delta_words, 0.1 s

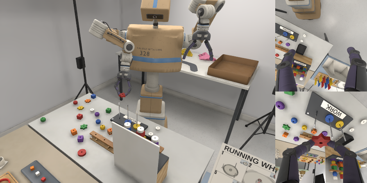R -89 613 1055, -8 90 -43, 98 0 -18, 29, tips 0 -24 145, 0 22 146. L 338 346 1003, 0 100 -3, 99 0 -11, 126, tips 0 75 146, 0 -74 147. Base. Camera 1630, 1 49 87, 100 -1 0

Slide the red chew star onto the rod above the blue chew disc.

R right 14 near 17 cw 10 close 14t500513496i500482493 L right 0 B500500500
